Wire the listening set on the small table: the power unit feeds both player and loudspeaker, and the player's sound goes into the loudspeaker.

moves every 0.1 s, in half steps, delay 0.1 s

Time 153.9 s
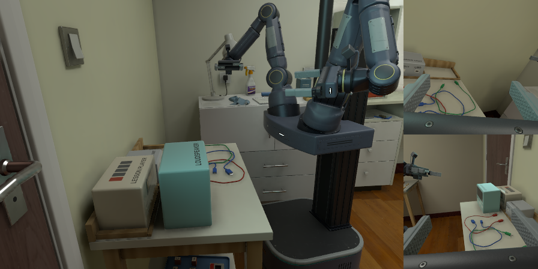C518 R531528575490507401401496509110e589467622 L568532453415507552548468582110e627465468

hold
B501504498
B502514493
R501498497 L501500497 B505527487
R502498495 B508541480
L501502493 B510551475
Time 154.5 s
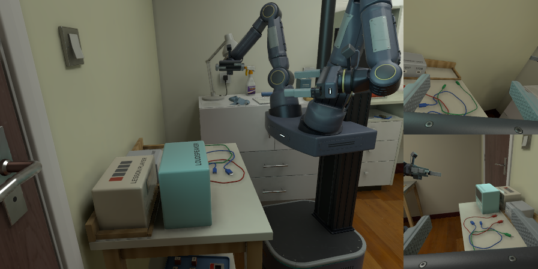C518 R533528568487507401401496513110e592467613 L565532446417507555550468580110e625465458

B511559471
B512561470
B513564469
B512561471
B511556473
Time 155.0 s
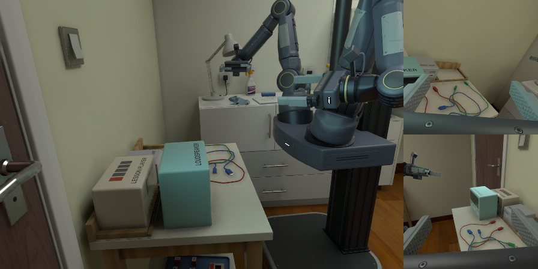C518 R535528545476507403403496523110e599467584 L554532419423507564559468574110e615465426

B509545478
B507534483
B504521489
hold
hold
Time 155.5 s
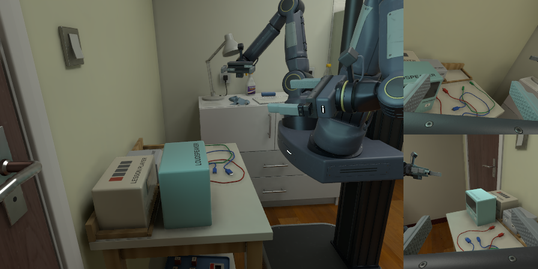C518 R535528533471507405404496529110e601467569 L547532407427507568563468571110e609465411

hold
hold
hold
hold
hold
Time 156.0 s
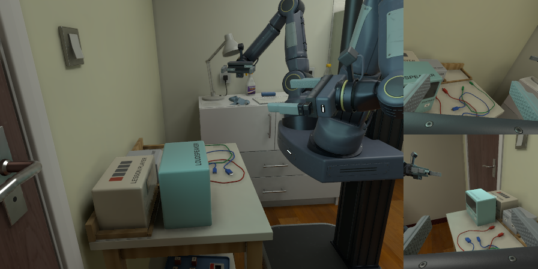C518 R536528534471507404404496528110e601467569 L548532408427507568563468571110e609465411

hold
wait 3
Le508502498
hold
hold
Le510500498
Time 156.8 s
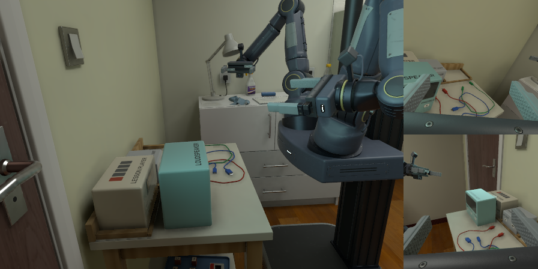C518 R536528534471507404404496528110e601467569 L548532408427507568563468571110e610466411

hold
Le514502496
Le517502494
Le522504494
Le523504494
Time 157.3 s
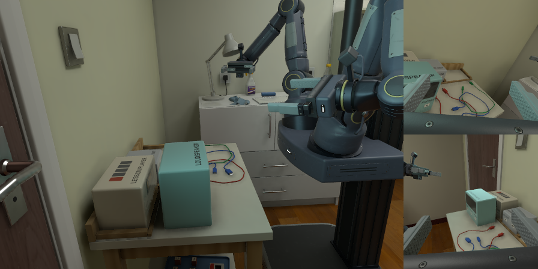C518 R536528534471507404404496528110e601467569 L548532408427507568563468571110e614466410

Le533508491
Le545512488
Le559518484
Le571526478
Le579532475
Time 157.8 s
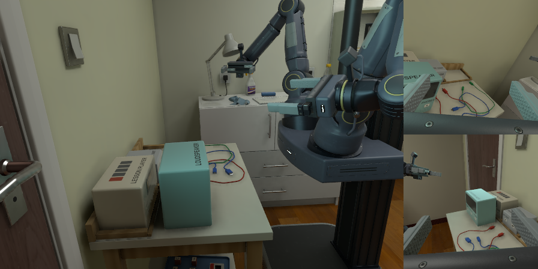C518 R536528534471507404404496528110e601467569 L548532408427507568563468571110e626470406

Le580540472
Le580546472
Le575554472
Le571558472
Le566562472
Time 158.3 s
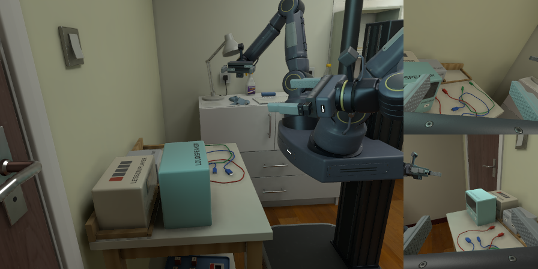C518 R536528534471507404404496528110e601467569 L548532408427507568563468571110e646482399

Le559564470
Le555568470
Le549570473
Le543572474
Le537574474
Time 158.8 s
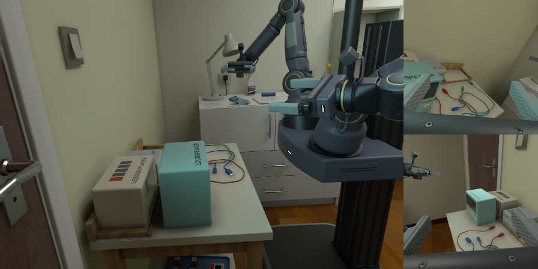C518 R536528534471507404404496528110e601467569 L548532408427507568563468571110e660500391

Le530572475
R499500498500500500460 L500500500498498501460e526570479
R491508485505502502460 L495502498490494507460e524554489
R480516465511504506460 L488502499476486515460
R468526444519504509500 L480504494459478521500
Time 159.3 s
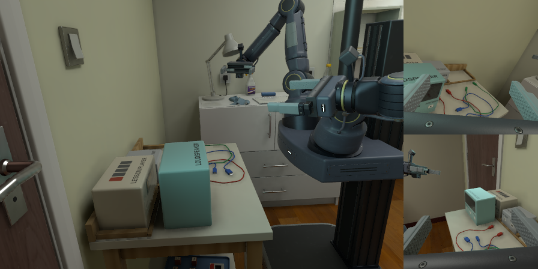C518 R534530531470510405405493529106e602467569 L547532408423508564561477576106e667515387

R458534429525506511460 L472506491446472525460
R454540420527508512472 L465508486435470521472
R452542416529510511500 L460508481428466516500
R451544417529510511500 L453510475426466506500
R451546417528510509500 L448510469427466499500
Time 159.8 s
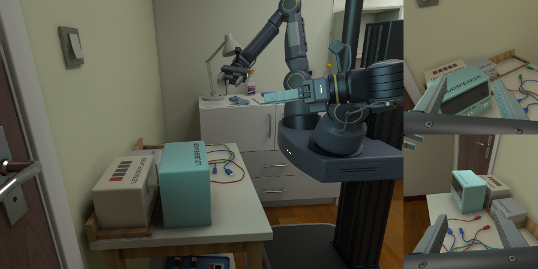C518 R522540510462529412408476532064e598467570 L537535403408523531537535586064e668510393

R449546418528510507500 L439510460429464489500
R451546417529510504500 L433510451430464482500
R456542430526508503500 L434510453444470480500
R465536439521504502500 L440510455458476482500
R470532445518504501500 L446510459467480482500
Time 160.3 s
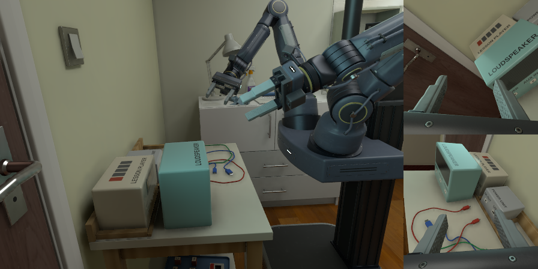C518 R510551490456546423411466531064e581471572 L521538392410542487525573563064e642476405

R475528450515502500500 L453514465476488482500
R479524459514500498500 L458516471484494485500
R481520463512500497500 L463514473489498485500
R481518465510500498500 L464512475489498485500
R480520461512500497500e462510465 L462518476492502484500
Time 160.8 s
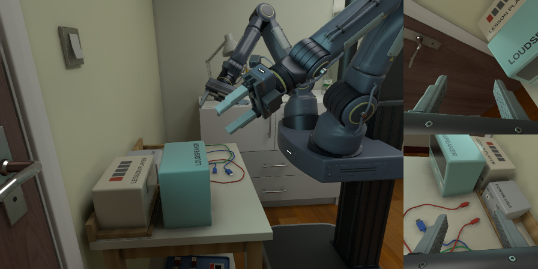C518 R504558479456556429411464527064e567475567 L509542384419552474533578553064e619466413

R476522458514498496500e473494431 L460526476499510483500
R476522452515496495500e483486402 L457530478502518481500
R474522448516494492500e489484386 L456536476503522479500
R469526442519492489500e491494372 L458546480509532472500
R463532435523490487500e491504352 L458556486514544467500e416530446
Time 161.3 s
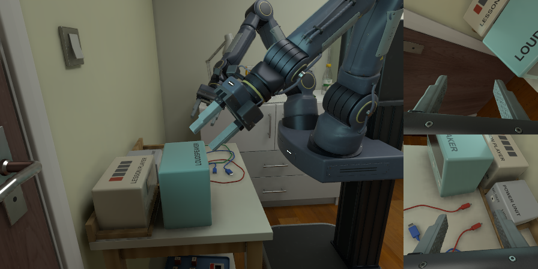C518 R496564466463567436408466518064e561473543 L497551378427567489556568547064e601467407

R459538426529488487500e490520340 L460568490520554462500
R460538424530486488500e485538348 L467578495523558459500
R464542426527484487500 L475584507524560456500
R466544432524484489500 L484588514524558456500
R477544445518488492500 L491578519519546465500
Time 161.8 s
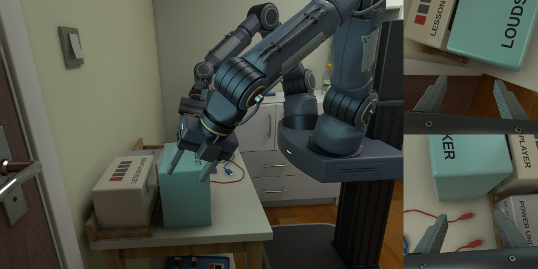C518 R486576447480585451403476498064e556484506 L489572377463586534593533518064e572485390

R489538461511494495500 L497560521512528479500
R499522483 L501532517505512491500
R500506496501498502500
hold
L501498502
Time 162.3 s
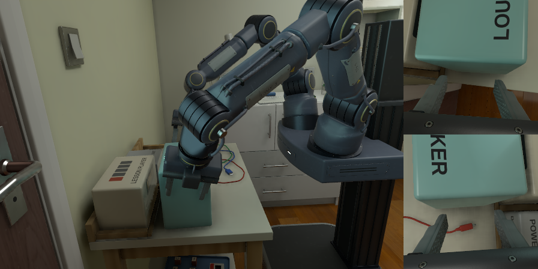C518 R484581441483588455403478493064e554490499 L488581380477587543597522507064e564493387

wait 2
L502496504
R503496505
L502496504
L503496503
R503498501
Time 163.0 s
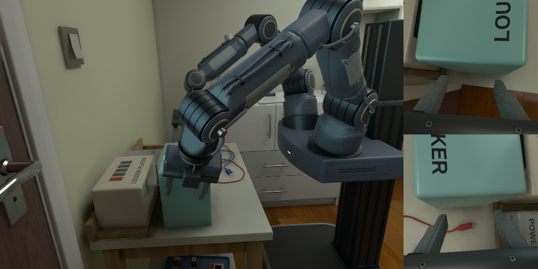C518 R484581441483588455403477493064e554490500 L488581380477587543597522507064e564493387

hold
R504500498 L502498504
R503504492 L501502511
R503506483 L500506520
R502504481498500501500 L499504522499500498500
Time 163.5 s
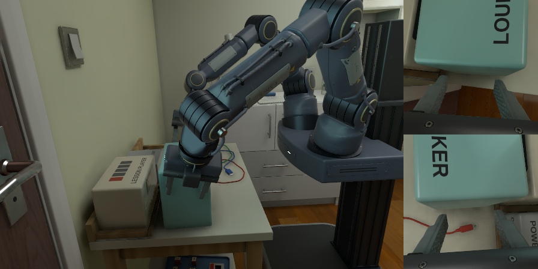C518 R484582439483588455403478493064e554491498 L488582382477587543597523507064e564493387

R503500483 L500500520
R502498486 L501498517
R504498485 L500498520
hold
hold
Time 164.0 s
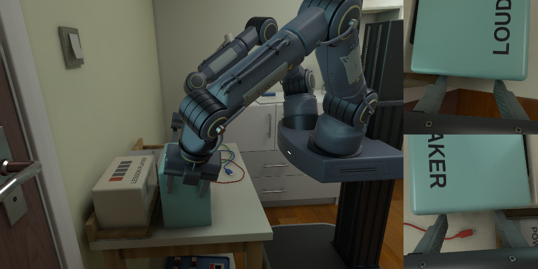C518 R484583438482588456403477493064e554492497 L488582383477588541597522507064e564491389

hold
R506494480 L501500526
R508494474 L499498531
R510490473 L497494532
R511486471 L498490534
R509476472493498499500 L498484534
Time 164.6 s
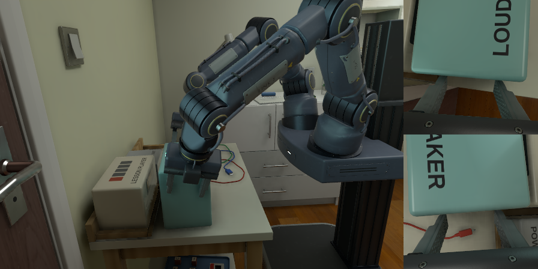C518 R484582438482589458403477493064e555492496 L488581383477589539597522507064e564490389

R511470471 L498476534
R511464471 L496470535
R511462471 L496468535
R509464472 L498472534
R511472471 L498478534
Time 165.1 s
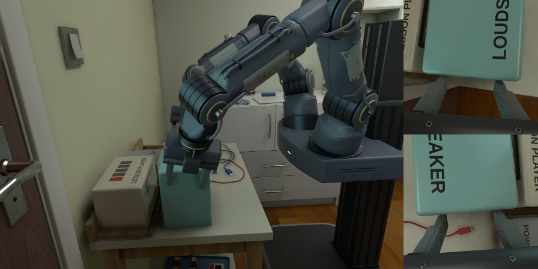C518 R483576438482589458403478493064e557490496 L488575383477589539597522507064e566488391

R511480471 L498486534
L496494535
hold
hold
R508496488491498500460 L494502516509502500460
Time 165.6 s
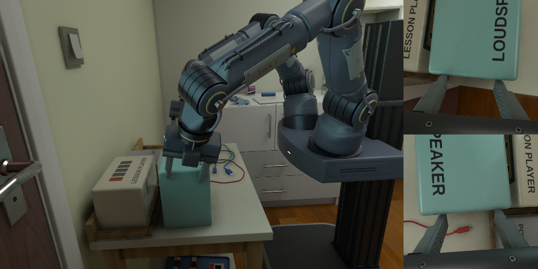C518 R483573438483589458403478493064e557489497 L488573383477589539597522507064e567487391

R503498505488498499460 L491506500511504499460
R489504514488498497460 L483514488514504498460
R472512520489498494500 L474520481513502494460
R462516513490498492460 L465526486513502494460
R461518507489498490462 L462528493513502494467
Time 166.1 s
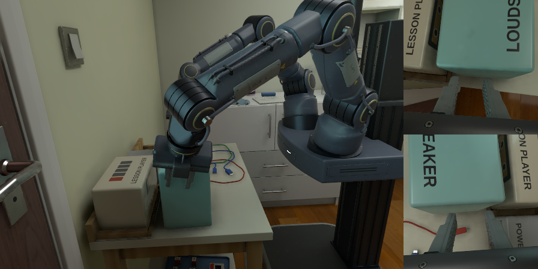C518 R479576440487586450402481494024e550492502 L482577381481586548598518506023e558498387

R461520502489498490500 L463528495512502492500
R462522500489498490500 L462526498512502492500
R464524499490498492500 L461528501510500493500
R465526496490498492500 L464530503510500493500
R471528494490498493500 L468528506509500496500
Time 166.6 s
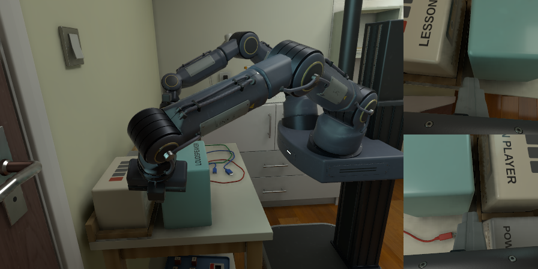C518 R468582439495581442401489493000e538506505 L472585380488581557599510507000e545519386

R480526494493500494500 L475526507507500497500
R490516498495500498500 L487516506
R498504501 L497506503502500499500
L503496503
hold
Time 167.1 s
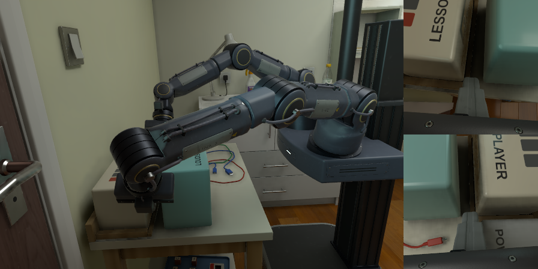C518 R465586438497579439401491493000e534512505 L468589380489579560599508507000e540531387

hold
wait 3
L505498502
hold
hold
hold
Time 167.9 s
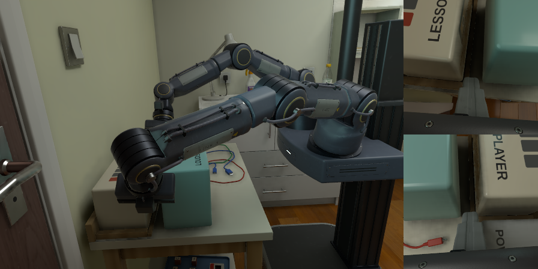C518 R465586438497579439401491493000e534512505 L468589380489579560599508507000e541530387

R503514492 L501508513
R503530483 L501520522
R503540479 L502526528
R503536479 L503526525
R503530483 L501520522
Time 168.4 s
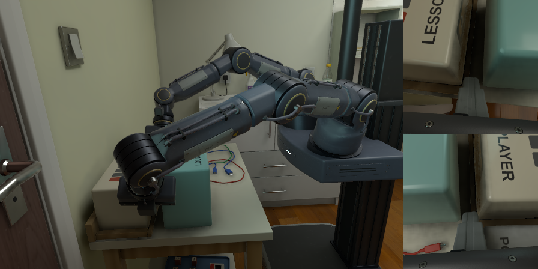C518 R465592435497579439401491493000e533518502 L468593384489579560599508507000e541528387

R505522487 L503514516
R509510496 L509506509
R513500500 L518500505
R517496503 L523498502
R521498503 L524496504500502500500
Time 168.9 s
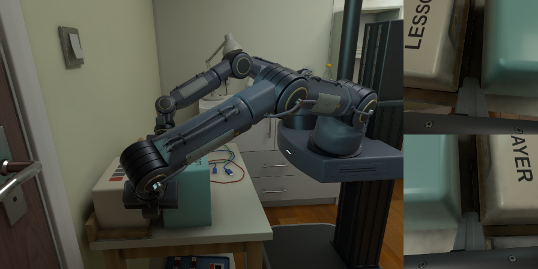C518 R467596432497579439401491493000e533518501 L470596387489579560599508507000e543524386

R528498503 L526498503
R530498504502500499500 L529498504
R526500503 L526500503
L516500501
hold
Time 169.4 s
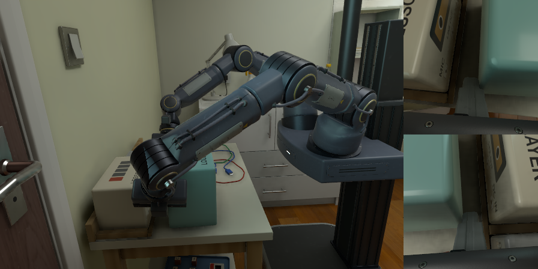C518 R471596433496580440401491494000e535513502 L474596387489579560599509506000e546519385

hold
hold
R519498502500500500500 L516498501
R533498505 L529498504
R551498505499500498500e520466500 L547498507500502500500
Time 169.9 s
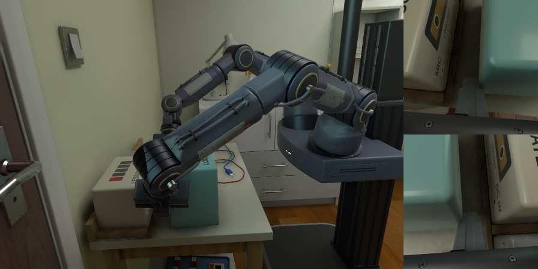C518 R472596433496580440401491495000e536511502 L475596387489579560599509506000e547517385

R564500506499502498500 L560500505500504500500
R571500505 L564500506500504500500
R576502507 L567500506499504498500
R573502506 L567500506
R568500504 L564498506
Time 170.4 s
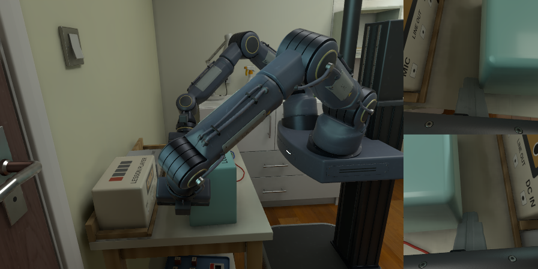C518 R486596434495579439400491497000e542500504 L489596388491580560600509504000e556506383

R561502503502498499500 L557500504
R552502502 L548500504
R540502501 L537500503
R531502501 L528500503
hold
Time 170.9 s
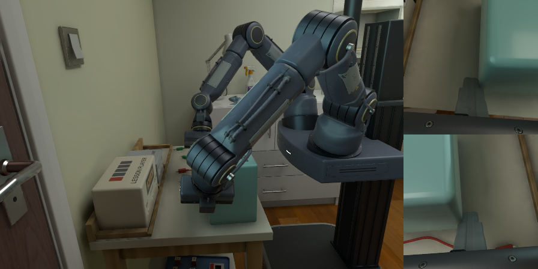C518 R497596435495580440400491497000e545495506 L499596389491580560600509504000e561501382

hold
hold
R507500501
R506498504499500498500 L504496500
R500486520499502498500 L502488495
R493472543497510499500 L500478487498500501500
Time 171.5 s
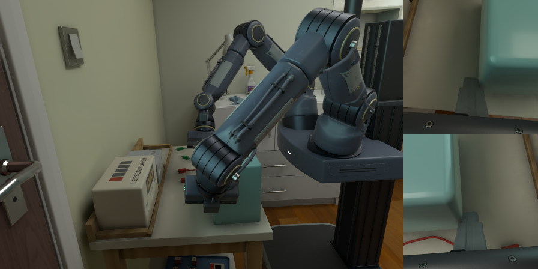C518 R499596435495580440400492497000e545494507 L501596389491579560600508504000e562501382

R484462571496530500500 L497470484496500502500
R479466593493552499500 L498468486496500500500
R474472607490568498500 L499464487495500498500
R472482616490578498500 L499458487491500500500
R470494620497578497500 L499454489491498500500
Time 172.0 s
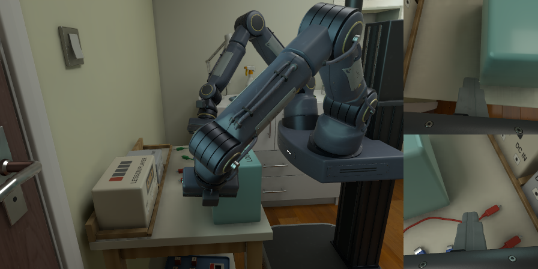C518 R493588456472576442407494537000e547484529 L500588385492582557600508503000e563497384

R466500626502580495500 L502452490489498501500
R464498627507580490500e504496562 L502452490489500501500
R464494627510578484500e521482521 L501454493489500501500
R469484623511574477500e520484524 L502460495489498501500
R476480619509568472500 L504466498491498500500
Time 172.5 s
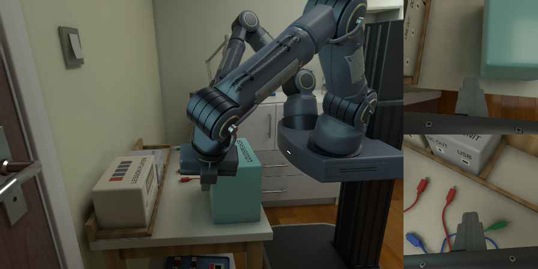C518 R484587489448582475453497588000e549482547 L500577382491587549600509504000e567489388

R486478594503554474500 L503470501491500500500
R493480565502538479500 L502472499493500499500
R499488531499520489500
hold
R501498502 L503498501
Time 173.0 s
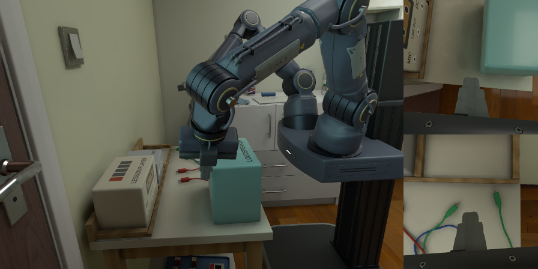C518 R481583506458590494487500599000e550482553 L500571381491589544600508504000e569487390

R501498502500500500500 L503498501498500501500
hold
hold
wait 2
R502500499 L501498502
hold
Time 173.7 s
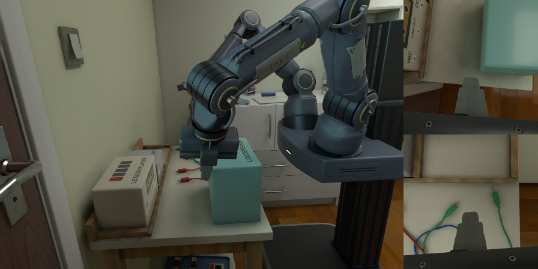C518 R481583506458591495487500599000e550482553 L500571381491590543600509504000e569486391

L500498500
hold
L501498502
hold
B500504500
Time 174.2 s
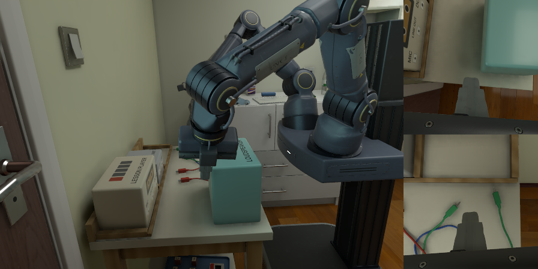C518 R481583506458591495487500599000e550482553 L500571381491590543600509504000e569486391

B498514500
B496529500
B494543500
B493553500
B493558500
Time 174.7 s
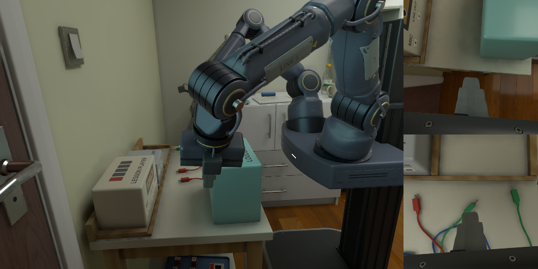C518 R484583490458591494487500599000e553482537 L503571365491590543600509504000e571486374

B493559500
B493557500
B494546500
B495535500
B497520500
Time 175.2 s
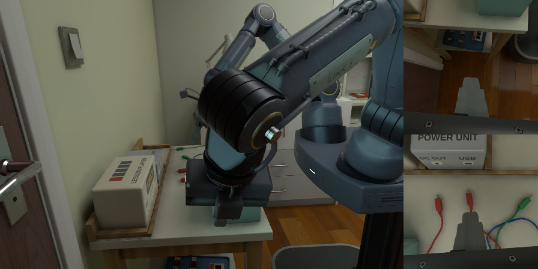C518 R488583463458591495487500599000e557482511 L506571338491589544600509504000e575486348

hold
hold
hold
hold
hold
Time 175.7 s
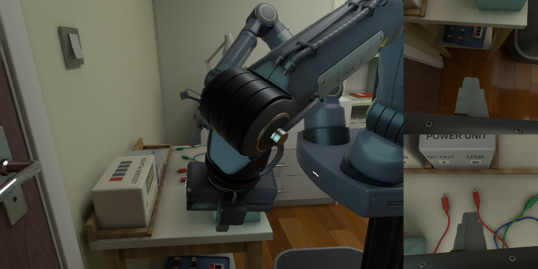C518 R488583462458591495487500599000e557482509 L507571337491590543600509504000e575486346

hold
hold
R493508485501496493530
R484520466502492486500
R477536447503492479500
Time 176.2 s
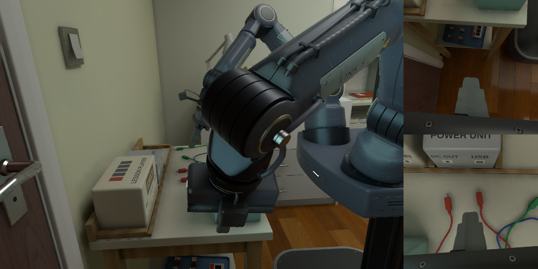C518 R486585458462593494485500599000e553485508 L507571337491590543600509504000e575486346

R479546439504494476500
R486544447503494483500
R494534468501492493500
R500518485
R501506497
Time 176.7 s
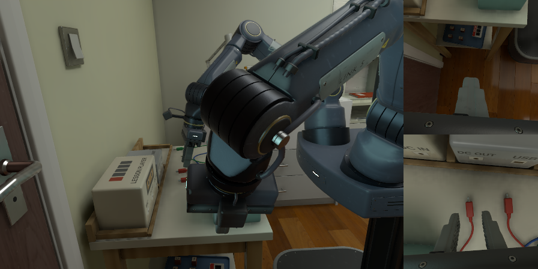C518 R483595447475597495479500598030e542497500 L507571337491590543600509504000e575486346

hold
hold
R499518503500500496500
R498540501
R498550501500500496500
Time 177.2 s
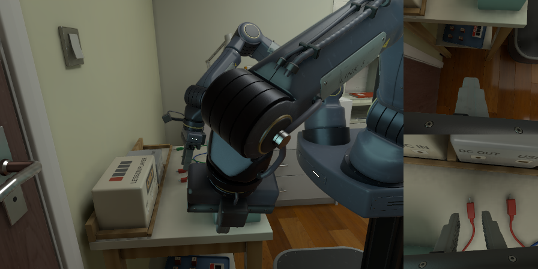C518 R482599447477597495479500598030e540500500 L507571337491590543600509504000e575486346

R500548500500500496500
R501540502
R501534502
R501520502
hold
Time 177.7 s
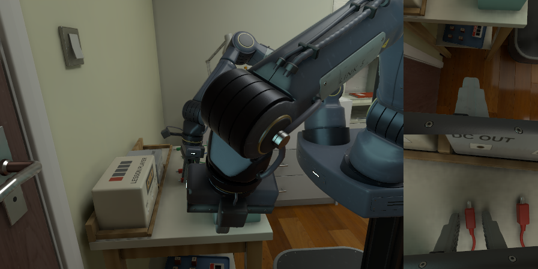C518 R482608447479598495479500598030e536505498 L507571337491590543600509504000e575486346

hold
R501500502500500500470
hold
hold
hold
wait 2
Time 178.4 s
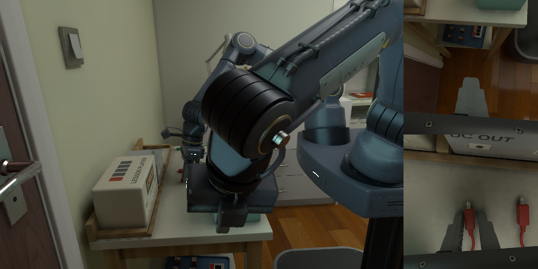C518 R482608447479598495479500598012e536505498 L507571337491590543600509504000e575486346

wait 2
R504498498
R503478497
R499458494501500502500
R490448478501504506500
R481452458499508512500
